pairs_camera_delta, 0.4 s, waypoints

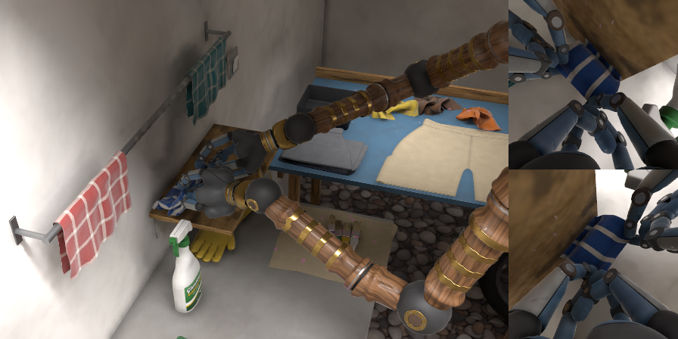R -136 -2 1706, -91 38 19, -42 -81 -41, 0, tips 0 -3 173, -25 0 111, 4 17 179, 18 0 144. L -170 52 1621, -67 -2 74, 43 80 42, 0, tips 0 2 173, -27 0 110, -5 -15 183, 12 0 139. Base. Camera 2206, -1 -81 -59

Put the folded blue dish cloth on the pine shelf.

R: position x=+46 y=+39 z=+13 rotation rx=-3.6 ry=+5.9 rz=-7.8 thumb thumb_x=+0 thumb_y=+1 thumb_z=-1 index index_x=-1 index_y=+0 index_z=+3 middle middle_x=-1 middle_y=-2 middle_z=-1 ring ring_x=+8 ring_y=+0 ring_z=-10 | L: position x=+52 y=+42 z=+13 rotation rx=-3.1 ry=+5.7 rz=-7.8 thumb thumb_x=+0 thumb_y=+0 thumb_z=-1 index index_x=+1 index_y=+0 index_z=+5 middle middle_x=+0 middle_y=+3 middle_z=-1 ring ring_x=+5 ring_y=+0 ring_z=-10 | base forward=+0 left=+0 turn_left=+0.0
